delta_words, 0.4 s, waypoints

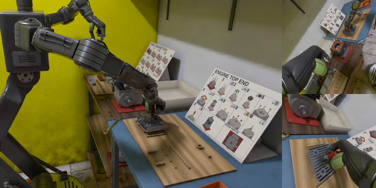R 73 499 1020, 1 100 2, 44 -2 90, 20, tips 15 29 125, 24 64 125, 6 64 125, -10 40 66, -21 39 60. L -232 205 1364, 0 100 0, -97 0 24, 10, tips 15 -29 124, 16 -65 125, 7 -44 74, -10 -41 66, -22 -39 60. Base. Camera 559, 2 35 94, 100 -4 0

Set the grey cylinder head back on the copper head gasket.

R right 0 tipaway 0 close 20t501516496i499492498m500491498r500500498l501500498 L right 0 close 1t500500500i500500500m499501500l500500500 B500500500
